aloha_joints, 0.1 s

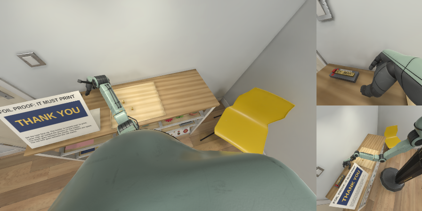R joints -14 33 78 23 -62 31, 782 299 103, 3 68 -73, 100 -6 -1, 41, tips 19 15 148, 19 97 150, 8 52 90, -14 49 79. Torso joints 634. Base. Camera 94 -24 739, 49 -18 -85, -35 -94 0
[-0.236, 0.581, 1.363, 0.398, -1.090, 0.538, 0.36, 0.019, 0.015, 0.148, 0.019, 0.097, 0.150, 0.008, 0.052, 0.090, -0.014, 0.049, 0.079, 0.634, 0.000, 0.000, 0.000]

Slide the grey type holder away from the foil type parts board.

[-0.171, 0.557, 1.493, 0.431, -1.237, 0.498, 0.36, 0.019, 0.015, 0.148, 0.019, 0.097, 0.150, 0.008, 0.052, 0.089, -0.014, 0.049, 0.079, 0.634, 0.000, 0.000, 0.000]
